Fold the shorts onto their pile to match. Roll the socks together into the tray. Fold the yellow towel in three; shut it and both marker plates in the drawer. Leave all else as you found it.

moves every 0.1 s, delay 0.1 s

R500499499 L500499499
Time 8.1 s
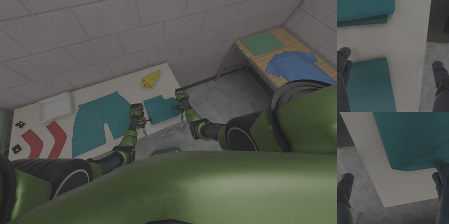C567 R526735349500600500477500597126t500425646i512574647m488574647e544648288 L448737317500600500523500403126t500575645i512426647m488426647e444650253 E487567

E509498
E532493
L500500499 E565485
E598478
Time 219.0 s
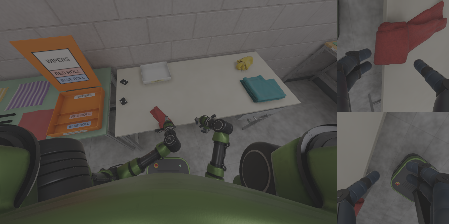C561 R557689323498599514565512425042t500470645i512529647m488529647e548649220 L498688322491587549484450585069t500544645i512458647m488457646e430652239 E500562

L502511483521500503500
L502513484521500503500
L502515485520500504500
L502517488520500504500
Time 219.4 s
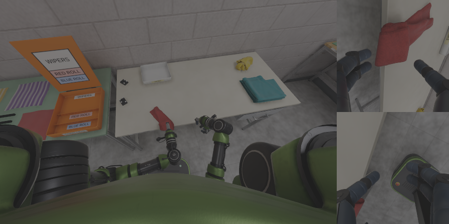C561 R557689323498599514565512425042t500470645i512529647m488529647e548649220 L499691316487571570487429569069t500544645i512458647m488457646e427652242 E500562

L502518491520500504500
L501519494518501503500
L501520497516500503500
L500522499514500502500
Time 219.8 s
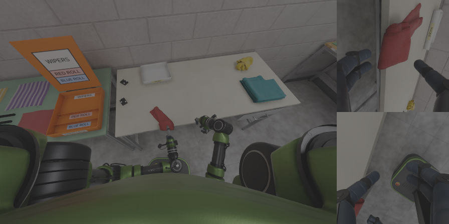C561 R557689323498599514565512425042t500470645i512529647m488529647e548649220 L500698314485551585491414550069t500544645i512458647m488457646e432653244 E500562

L500521500513500502500
L500515500509500502500
hold
hold
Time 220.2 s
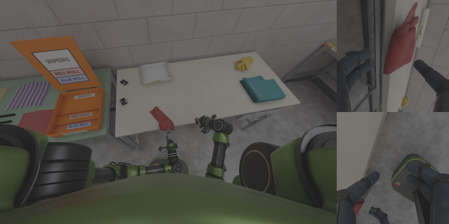C561 R557689323498599514565512425042t500470645i512529647m488529647e548649220 L500704314483538591493407537069t500544645i512458647m488457646e438653246 E500562

hold
hold
L498500504
L498500508
L497501511
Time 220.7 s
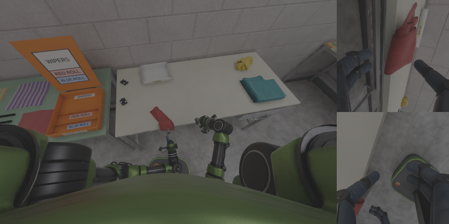C561 R557689323498599514565512425042t500470645i512529647m488529647e548649220 L500704315483538591493407537069t500544645i512458647m488457646e438653245 E500562

L497501512
L497500513
L497500514
L497499514
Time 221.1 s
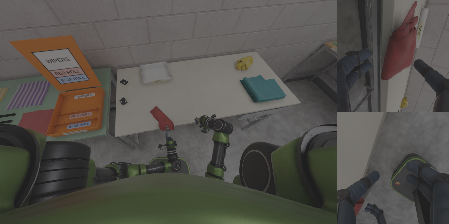C561 R557689323498599514565512425042t500470645i512529647m488529647e548649220 L499704319483538591493407537069t500544645i512458647m488457646e439653245 E500562

L497499515
L497497515
L497495515
L498493511
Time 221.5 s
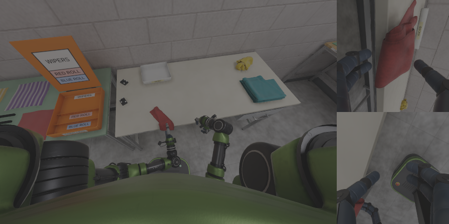C561 R557689323498599514565512425042t500470645i512529647m488529647e548649220 L498704325483538591493407537069t500544645i512458647m488457646e439653244 E500562

L498491506
L499489502
L499488500
L500491500
